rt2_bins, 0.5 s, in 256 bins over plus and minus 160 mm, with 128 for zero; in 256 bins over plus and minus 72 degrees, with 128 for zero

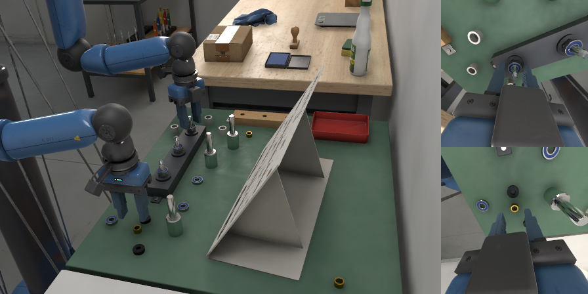R 350 -172 57, 0 0 -100, 100 -1 0, 40. L 363 215 69, 0 0 -100, -57 -82 0, 37. Base. Camera 743 -810 669, -23 81 -54, 97 24 -7

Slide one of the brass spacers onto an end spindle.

0 128 129 112 128 128 128 147 158 137 158 126 125 115 147 128 128 128
